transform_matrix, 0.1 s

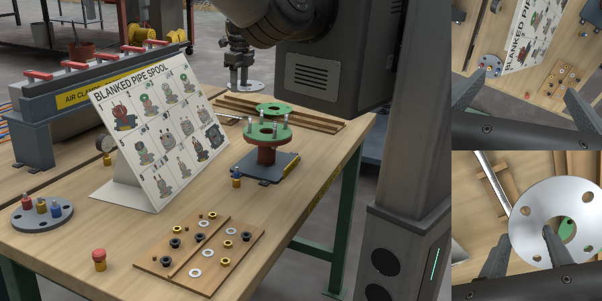R 587 -195 121, 0 1 -100, 17 -99 -1, 45. L 425 329 418, -1 0 -100, -87 -50 1, 110. Base. Camera -389 804 541, 65 -63 -42, -69 -72 0
right matrix: 0.986 0.169 0.002 0.587 0.169 -0.986 0.007 -0.195 0.003 -0.007 -1.000 0.121; gripper: 0.045
left matrix: 0.501 -0.866 -0.007 0.425 -0.866 -0.501 -0.003 0.329 -0.001 0.008 -1.000 0.418; gripper: 0.110
base: 0.000 0.000 0.000

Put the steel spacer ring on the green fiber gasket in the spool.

right matrix: 0.986 0.169 0.005 0.587 0.169 -0.986 -0.004 -0.195 0.004 0.005 -1.000 0.141; gripper: 0.035
left matrix: 0.501 -0.866 -0.006 0.425 -0.866 -0.501 -0.003 0.330 -0.001 0.007 -1.000 0.435
